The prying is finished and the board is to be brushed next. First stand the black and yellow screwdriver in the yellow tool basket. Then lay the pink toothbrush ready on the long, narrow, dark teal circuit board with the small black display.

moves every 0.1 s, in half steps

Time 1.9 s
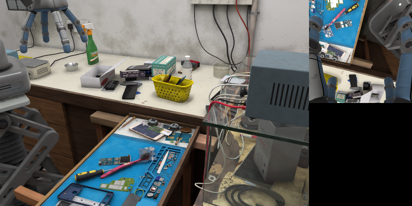C526 R439537405500600500440499580126t500427623i572500623m500572623r428500623e384466442

R500498500
R500504500
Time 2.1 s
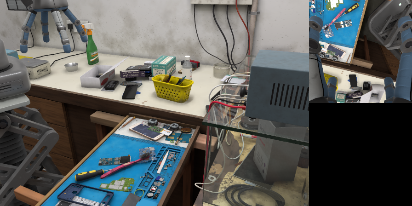C526 R439537405500600500440499580126t500427623i572500623m500572623r428500623e384466442

R499518499e500518500
R499534499e500536500
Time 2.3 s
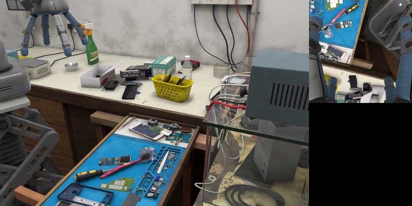C526 R439540405499600500440499580126t500427623i572500623m500572623r428500623e384467442

R499546501e500546500
R500548500e500544500
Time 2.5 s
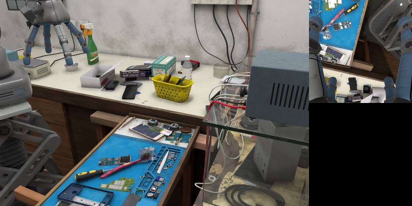C526 R439546405499600500440499580126t500427623i572500623m500572623r428500623e384472442

R500544500e500542500
R499534499e499540501
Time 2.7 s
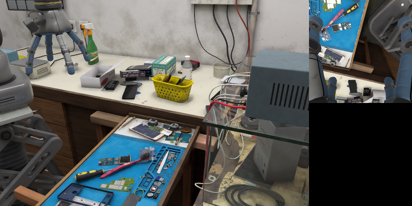C526 R439551405499600500440499580126t500427623i572500623m500572623r428500623e384476442

R497518500e496534502
hold
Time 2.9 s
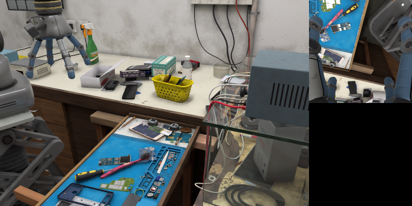C526 R439552405499600501440499580126t500427623i572500623m500572623r428500623e384480442

R500498500
hold
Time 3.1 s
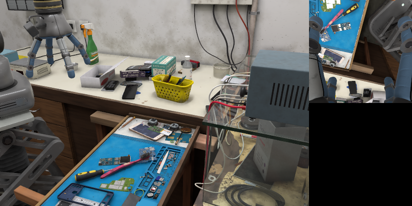C526 R439552405500600500440499580126t500427623i572500623m500572623r428500623e384481442

hold
hold
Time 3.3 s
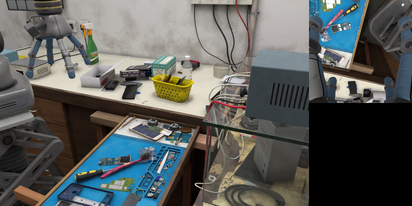C526 R439552405500600500440499580126t500427623i572500623m500572623r428500623e384481442

R504524493500510500500t500510500i488500500m500488500r512500500
R509548487500520500500t500512500
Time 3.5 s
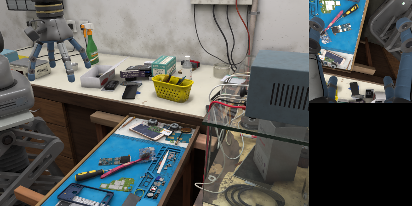C526 R440556404499600500444499583121t500432624i567500624m500567624r433500624e384481441

R513558482499528501500t500511500i489500500m500489500r511500500
R513560482499532501500t500508499i490500499m500490499r510500499
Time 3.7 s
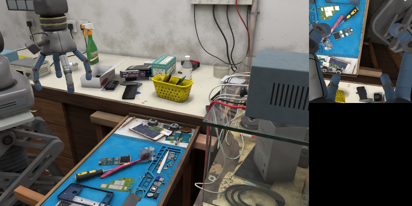C526 R441562403499600500453499588107t500439623i560500624m500560624r440500624e387483439

R513560485499534501500t500506500i490500500m500490500r510500500
R510560485499536501500t500505500i489500500m500489500r511500500
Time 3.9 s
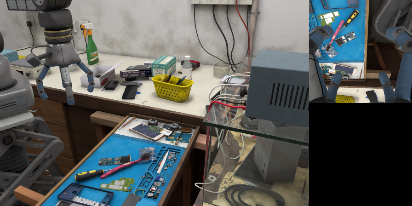C526 R443569401498600500465499594097t500443623i554500623m500554623r446500623e391485437

R510560485497536500500t500506500i489500500m500489500r511500500
R510560485497536500500t500507500i489500500m500489500r511500500
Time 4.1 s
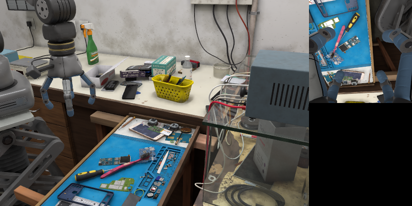C526 R444576399497600499478500598088t500447623i548500623m500548623r452500623e394488435

R511560488497536500500t500508500i489500500m500489500r511500500
R511560488497536500500t500508500i489500500m500489500r511500500
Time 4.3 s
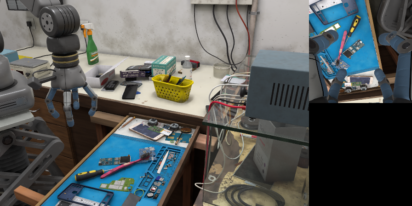C526 R445582398497600499492501600077t500451623i542500624m500542624r458500624e397491433

R509560490499536501500t500508500i495500500m500495500r505500500
R508560488499536501500t500508500i495500500m500495500r505500500
